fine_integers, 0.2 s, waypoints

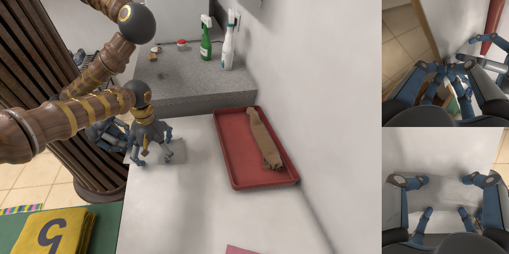R 534 -116 839, -1 0 -100, -94 34 1, 114, tips 0 -66 179, 67 0 178, 0 67 179, -66 0 179. L 406 -119 834, 76 6 -64, 40 74 54, 5, tips 0 14 175, 11 -1 173, 1 -11 173, -10 3 173. Base. Camera 834 -444 1419, -26 62 -74, 94 33 -5
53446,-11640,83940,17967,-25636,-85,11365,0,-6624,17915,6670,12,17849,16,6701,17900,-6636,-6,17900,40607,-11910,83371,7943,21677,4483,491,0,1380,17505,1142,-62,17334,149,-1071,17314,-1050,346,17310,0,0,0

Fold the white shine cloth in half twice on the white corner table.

53450,-11770,83662,17948,-25623,70,11182,0,-6726,17914,6685,10,17826,-83,6403,17899,-6683,-7,17975,40377,-11564,83505,7934,21699,4489,0,0,191,16778,-558,38,16234,49,729,16214,648,-49,16204,-2,6,4
